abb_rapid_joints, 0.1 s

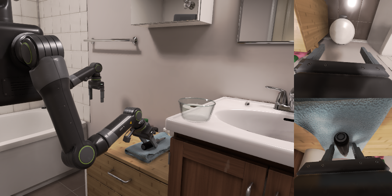R joints 6 15 104 10 -74 4, 541 -314 36, 58 -4 -82, 0 100 -5, 54. L joints 49 11 68 14 -115 8, 640 235 156, 0 0 -100, 0 100 0, 110. Torso joints 568. Camera -243 -932 479, 75 62 -21, 64 -77 3
T_ROB_R: MoveAbsJ [5.8,15.1,103.5,10.4,-73.6,3.9], vmax, fine, tool0;
T_ROB_R: g_MoveTo 53.6;
T_ROB_L: MoveAbsJ [48.7,11.3,67.9,13.6,-115.3,8.2], vmax, fine, tool0;
T_ROB_L: g_MoveTo 110.0;
Set_torso [567.7];

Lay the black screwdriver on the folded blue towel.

T_ROB_R: MoveAbsJ [5.6,15.3,104.4,10.5,-74.2,4.0], vmax, fine, tool0;
